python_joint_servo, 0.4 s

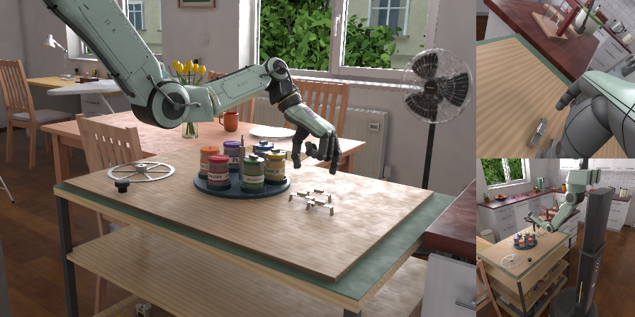R joints 5 30 73 -35 -90 67, 704 -166 106, 0 0 -100, 24 -97 0, 51, tips 20 8 148, 19 104 150, 8 52 89, -13 48 79. Torso joints 772. Base. Camera -305 -811 457, 71 65 -27, 67 -74 1
arm.servo_j([0.089, 0.530, 1.270, -0.603, -1.565, 1.172])
arm.gripper.move(0.051)
arm.move_thumb(0.020, 0.008, 0.148)
arm.move_index(0.019, 0.104, 0.150)
arm.move_middle(0.008, 0.052, 0.089)
arm.move_ring(-0.013, 0.048, 0.079)
torso.move(0.772)
base.move(0.000, 0.000, 0.000)

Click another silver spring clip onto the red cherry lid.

arm.servo_j([0.109, 0.550, 1.166, -0.611, -1.515, 1.246])
arm.move_index(0.020, 0.105, 0.150)
